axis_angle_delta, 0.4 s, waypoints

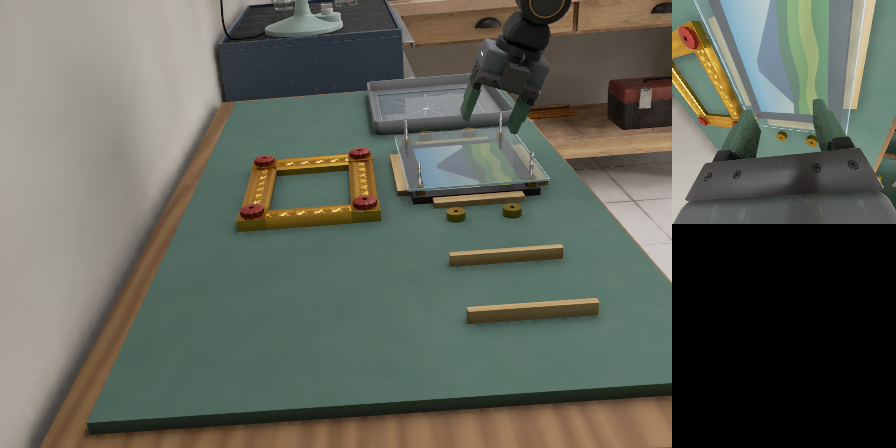R 608 88 121, 37 0 -93, -90 -26 -35, 66. Base. Camera 500 1164 448, 30 -86 -42, -95 -29 -8

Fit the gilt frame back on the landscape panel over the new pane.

position: 5.4 5.5 -0.6; rotation: -0.02 1.00 0.09 21.3
base: 0.2 0.0 0.0
